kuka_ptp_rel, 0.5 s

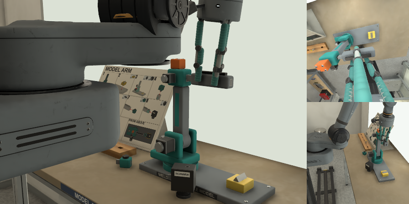R joints 26 -39 20 105 -8 64 -39, 534 50 281, 0 13 -99, 49 -86 -12, 41. Torso joints 861. Base. Camera -136 -424 373, 69 70 -19, 71 -71 -1

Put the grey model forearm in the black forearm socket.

PTP_REL {A1 -0.53, A2 -0.15, A3 -0.01, A4 -0.06, A5 0.01, A6 -0.04, A7 0.70}
GRIP(38.0)
